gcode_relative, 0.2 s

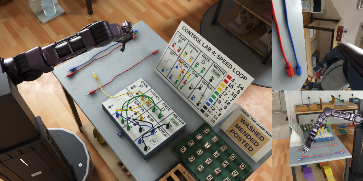R 307 -696 69, 23 -72 -66, 94 33 -3, 12, tips 13 22 104, 13 57 105, 6 36 62, -8 34 55, -18 33 50. Base. Camera -690 -292 1170, 49 -21 -85, -39 -92 1

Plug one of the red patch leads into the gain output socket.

G91 G1 X3.4 Y-3.2 Z-14.0 A-1.7 B-0.4 C0.5 S0.6
M100 (thumb) 0.6 10.6 -1.9
M100 (index) 2.3 -10.4 -1.7
M100 (middle) 0.0 -0.1 -2.3
M100 (ring) 0.0 0.0 -1.1
M100 (little) -0.4 0.2 -1.5
